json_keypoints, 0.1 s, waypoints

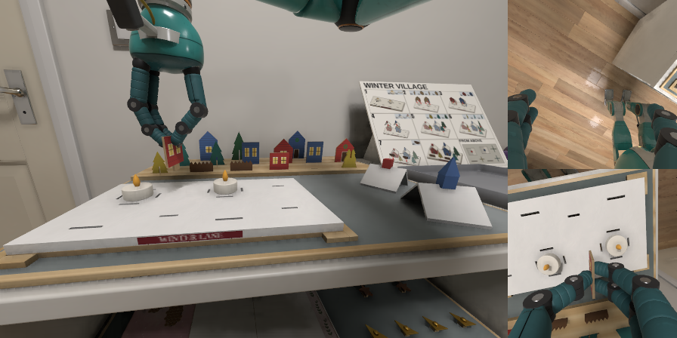R 447 -99 112, 4 6 -100, 58 81 7, 0, tips 0 -7 144, 12 7 146, -12 7 146. L 423 304 211, -1 0 -100, 0 -100 0, 126, tips 0 75 145, 12 -74 147, -12 -74 147. Base. Head -34 14. Camera 169 -53 127, 80 -55 -25, -57 -82 0
{"right": {"points": [442.0, -105.6, 232.2, 441.3, -106.7, 111.7, 452.9, -90.4, 113.2], "thumb": [0.0, -6.6, 144.4], "index": [11.5, 7.3, 145.9], "middle": [-11.5, 6.6, 146.2]}, "left": {"points": [423.7, 303.0, 330.5, 423.1, 230.5, 210.2, 423.0, 376.6, 210.8], "thumb": [0.0, 75.1, 145.4], "index": [11.5, -74.1, 146.5], "middle": [-11.5, -74.1, 146.5]}, "base": [0.0, 0.0, 0.000], "head": [-0.601, 0.249]}

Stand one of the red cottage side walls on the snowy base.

{"right": {"points": [443.5, -80.3, 217.0, 443.5, -80.5, 96.6, 453.0, -63.0, 98.2], "thumb": [0.0, 18.9, 128.0], "index": [11.5, -13.5, 135.2], "middle": [-11.5, -15.9, 134.2]}, "left": {"points": [422.7, 303.2, 330.6, 422.9, 230.2, 210.6, 422.8, 376.3, 210.6]}, "base": [0.1, 0.2, 0.000], "head": [-0.598, 0.248]}
